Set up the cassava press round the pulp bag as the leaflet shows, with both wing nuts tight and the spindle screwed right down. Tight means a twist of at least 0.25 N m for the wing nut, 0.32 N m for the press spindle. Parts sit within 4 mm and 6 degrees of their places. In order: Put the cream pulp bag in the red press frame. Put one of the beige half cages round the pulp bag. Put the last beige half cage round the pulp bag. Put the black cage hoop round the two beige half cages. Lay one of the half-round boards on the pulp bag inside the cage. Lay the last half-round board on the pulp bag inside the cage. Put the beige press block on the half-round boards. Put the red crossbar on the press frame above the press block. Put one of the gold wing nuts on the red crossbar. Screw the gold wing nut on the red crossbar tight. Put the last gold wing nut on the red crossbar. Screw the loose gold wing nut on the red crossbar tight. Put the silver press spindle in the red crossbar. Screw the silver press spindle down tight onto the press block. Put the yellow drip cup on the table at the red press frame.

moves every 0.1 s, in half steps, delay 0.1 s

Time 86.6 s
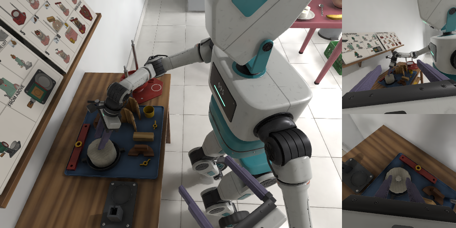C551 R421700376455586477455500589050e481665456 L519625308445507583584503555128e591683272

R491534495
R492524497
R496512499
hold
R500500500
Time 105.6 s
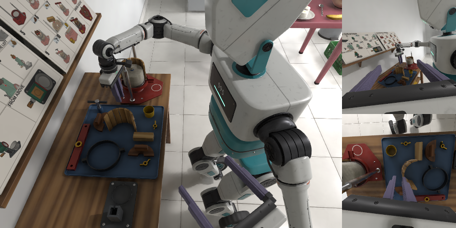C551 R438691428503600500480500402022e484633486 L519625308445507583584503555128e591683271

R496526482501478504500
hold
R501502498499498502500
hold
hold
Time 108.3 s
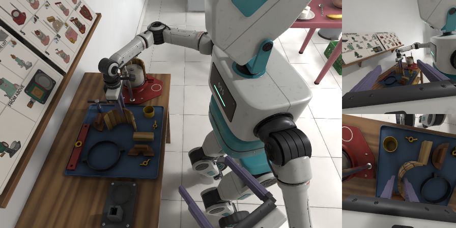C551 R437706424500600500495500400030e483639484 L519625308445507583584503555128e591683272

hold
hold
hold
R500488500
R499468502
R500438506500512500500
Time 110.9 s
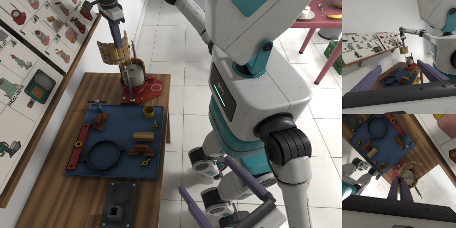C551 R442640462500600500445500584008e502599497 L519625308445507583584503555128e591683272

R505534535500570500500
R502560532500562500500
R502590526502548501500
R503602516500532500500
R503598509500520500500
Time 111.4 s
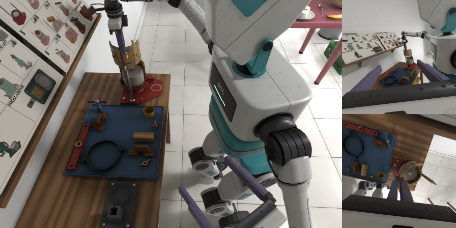C551 R443656470500600501498499600008e507606504 L519625308445507583584503555128e591683272

R501578504500510500500
R500554500
R501530498
R502512501
hold
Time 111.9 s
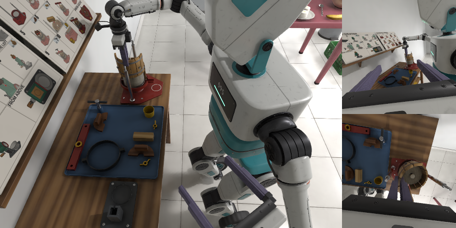C551 R444672471500600500505500600008e508613508 L519625308445507583584503555128e591683272

R500498500
hold
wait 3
R500516500
R500536500498502499500
R502548501
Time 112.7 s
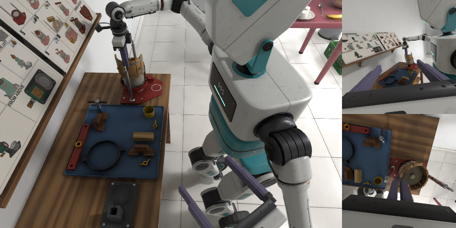C551 R444675471500600500505500600008e508614508 L519625308445507583584503555128e591683272

R502552501
R500546500
R500540500
R501538498
R500536500
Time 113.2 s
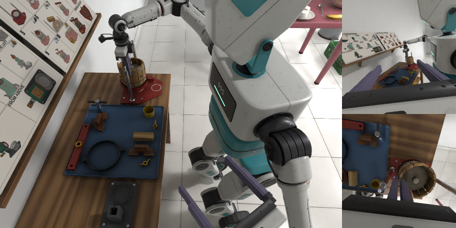C551 R444688471500600499506501600008e508618509 L519625308445507583584503555128e591683272

R500526500
R500514500
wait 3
R500500500500500500514
R500500500500500500512
hold
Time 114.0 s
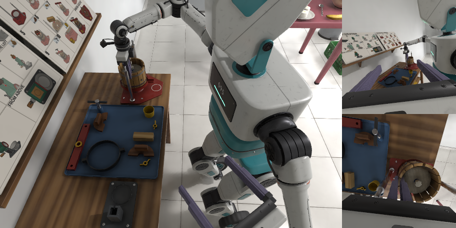C551 R444693471500600500506500600008e508620509 L519625308445507583584503555128e591683272

hold
hold
hold
R500488500
R500466500e503486499
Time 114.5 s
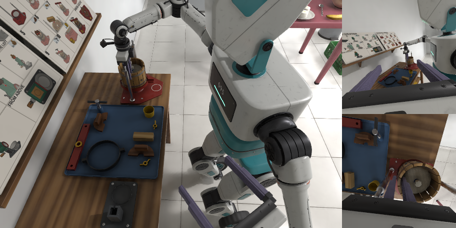C551 R444693471500600499506501600020e508620509 L519625308445507583584503555128e591683272

R500436500e503478497
R500406500e502472494
R499392496
R499396491
R501420473501496503500
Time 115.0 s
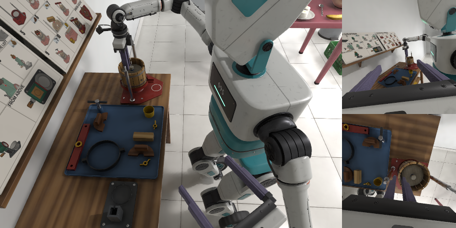C551 R444673470500600499506501600020e509614508 L519625308445507583584503555128e591683272

R500450443500492506500
R499480413501490509500
R498508392501488511500e473474468
R499536388500488513500e471482467
R499560394498488512500e468494468
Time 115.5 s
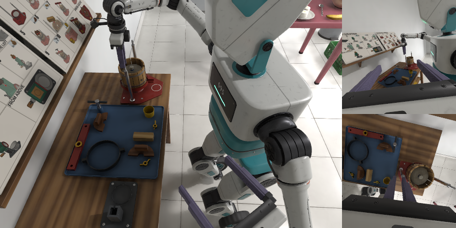C551 R443662452493600500498500600020e503607502 L519625308445507583584503555128e591683272

R499574401498488512500
R499580403498488512500
R499580403496490511500
R499580403496490511500
R499580403496488511500e454512436
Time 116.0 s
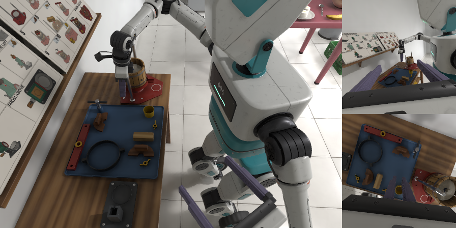C551 R443681425482598499488499599020e492607490 L519625308445507583584503555128e591683272

R499582403496488511500e456512430
R499580403496488511500
R499580403496488511500
R499576407496490511500
R499570415494490511500
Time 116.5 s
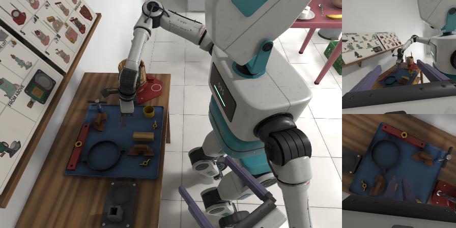C551 R443703398473596495477499597020e480612470 L519625308445507583584503555128e591683272

R497556432495492509500
R497540453497494508500
R499522472
R499510489
hold
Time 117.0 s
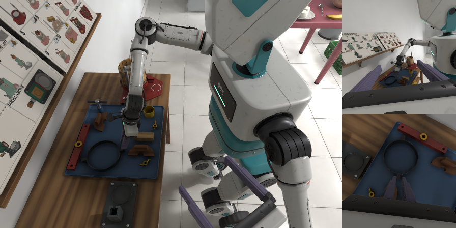C551 R443716382468594491471499596020e475620455 L519625308445507583584503555128e591683272

hold
hold
hold
R500500500500500500516
hold
hold
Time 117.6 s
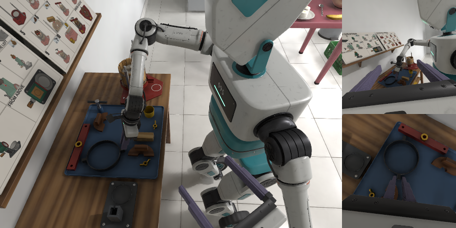C551 R442716382467594490471500596020e474620455 L519625308445507583584503555128e591683272

hold
hold
hold
R498510499
R492528497
R491540497498500499500e496518486
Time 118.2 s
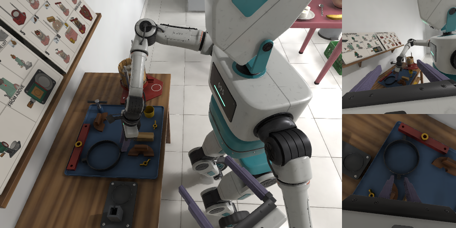C551 R442718382467594490471500596036e474620455 L519625308445507583584503555128e591683272

R491540497e497518491
R492528497
R496512499
R500502500
hold
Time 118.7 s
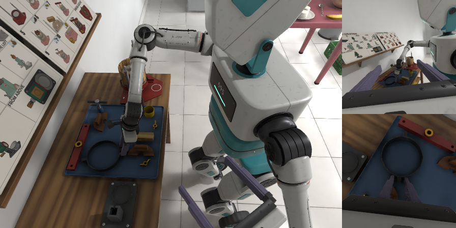C551 R440725381467594490471500596036e474625452 L519625308445507583584503555128e591683272

hold
R500500500500500500464
hold
hold
hold
hold
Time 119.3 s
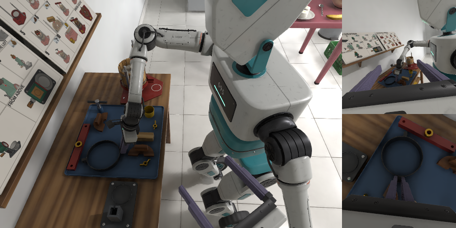C551 R440725381467594490471500596014e474625452 L519625308445507583584503555128e591683272

hold
R500488500
R499468502
R501442511
R505418529499502502500
R512410552499506502500
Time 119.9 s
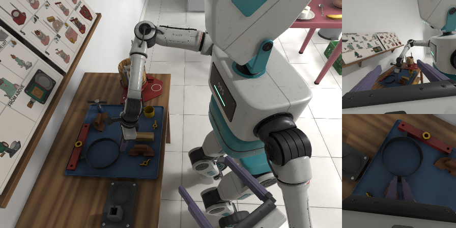C551 R440719382468594490471501596013e474621455 L519625308445507583584503555128e591683272

R516412573500508500500e531444578
R518416584501508498500e539448585
R522418587501508498500
R522420587502508501500
R521420589502508501500
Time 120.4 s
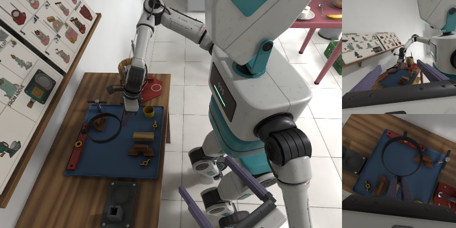C551 R445695401467594491477502597013e484608477 L519625308445507583584503555128e591683272

R521418589502510501500
R519418589500510500500
R519420589503508499500
R521420589503508499500e568502563
R522424592502510501500
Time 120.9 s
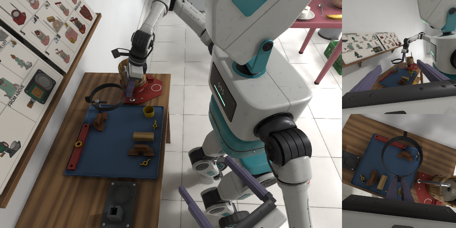C551 R451673425466594494485501599013e501606499 L519625308445507583584503555128e591683272

R522436598502510501500
R524456605500510500500
R525478614501512498500
R528492619503512499500
R527500621502512501500
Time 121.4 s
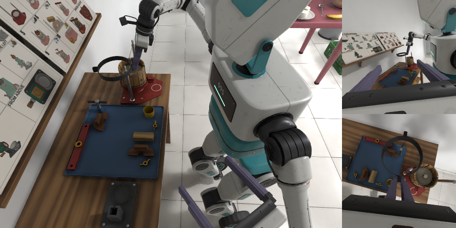C551 R458658452466594496494502600013e520617515 L519625308445507583584503555128e591683272

R527504616502512501500
R525508607503510499500
R520524587503508499500
R512552559502506501500
R507574536502506501500
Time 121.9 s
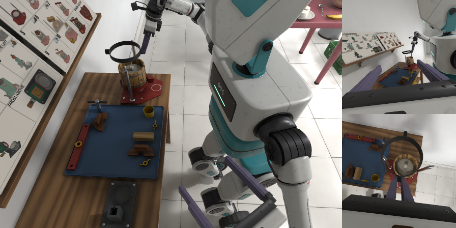C551 R465661481466594499503502600013e536638522 L519625308445507583584503555128e591683272

R504584518e543546497
R504576508e534538494
R501556504
R501532503
hold
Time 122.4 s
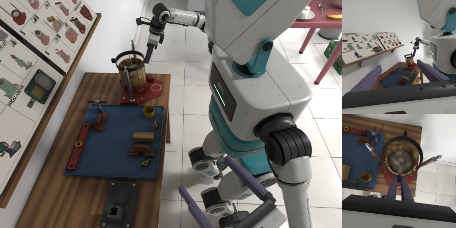C551 R466680486466594501505501600013e547649521 L519625308445507583584503555128e591683272

R500500500
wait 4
R500500500
hold
hold
R501504498
R501510498
R500522500501500503500
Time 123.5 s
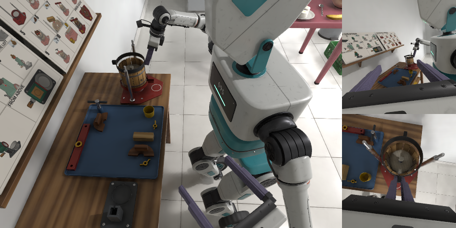C551 R466682486466594501505501600013e548649521 L519625308445507583584503555128e591683272

R500530500
R500532500
R500530500
R500528500e509512497
R501528498e509512497
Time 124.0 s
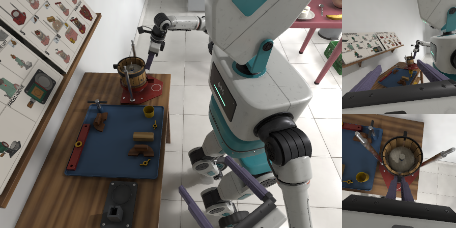C551 R466690486465594502505500600013e551651521 L519625308445507583584503555128e591683272

R500528500e509510497
R502526501
R500520500
R500512500
R500506500
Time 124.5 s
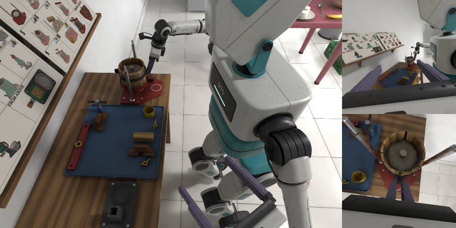C551 R466697486465594501505500600013e553653520 L519625308445507583584503555128e591683272

hold
hold
R500502500499500497521
hold
R500502500500500500500
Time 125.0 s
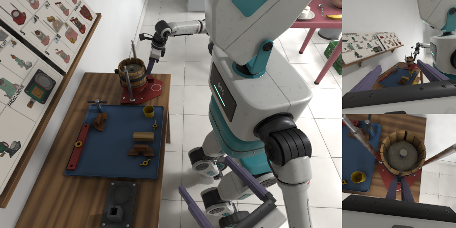C551 R466698486465594501505501600013e554653520 L519625308445507583584503555128e591683272

hold
hold
hold
R502488501
R504468499
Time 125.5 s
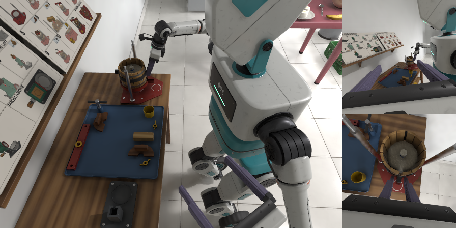C551 R466698486465594501505501600034e554653520 L519625308445507583584503555128e591683272

R504458499
R504460499
R503470499e491500501
Re494502500
R500498500
